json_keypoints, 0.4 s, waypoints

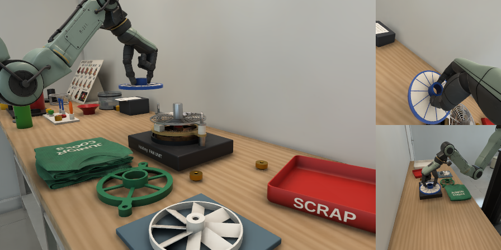R 697 35 203, 0 0 -100, 98 -19 0, 22, tips 20 27 148, 20 83 150, 8 54 76, -14 51 67. Base. Camera 81 -676 269, 75 62 -24, 63 -77 -2
{"arm": {"points": [697.5, 35.3, 323.0, 676.7, 38.8, 203.0, 718.3, 31.0, 203.0], "thumb": [19.6, 26.8, 148.4], "index": [20.0, 82.8, 149.9], "middle": [8.3, 53.6, 75.9], "ring": [-13.6, 51.3, 67.1]}, "base": [0.0, 0.0, 0.000]}

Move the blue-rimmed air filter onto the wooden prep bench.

{"arm": {"points": [707.4, 78.8, 249.6, 694.0, 81.4, 129.6, 721.6, 76.2, 129.7], "thumb": [20.4, 36.1, 146.7], "index": [21.0, 73.2, 148.1], "middle": [8.2, 53.6, 75.8], "ring": [-13.6, 50.5, 67.7]}, "base": [0.1, 0.0, 0.000]}
